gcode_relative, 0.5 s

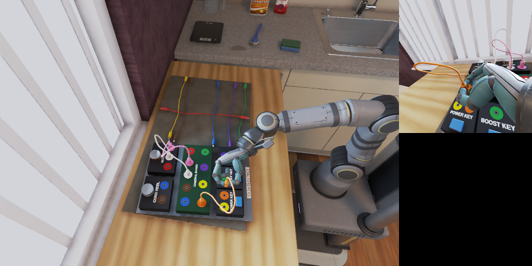R 497 217 1012, -2 87 -50, 100 3 2, 2, tips 15 28 90, 16 47 92, 5 38 53. Base. Camera 526 507 1623, 9 -61 -79, -99 -14 -1

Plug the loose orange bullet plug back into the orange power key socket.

G91 G1 X0.7 Y2.2 Z-15.5 A1.9 B0.4 C-0.7 S0.0
M100 (thumb) -0.7 -0.3 0.9
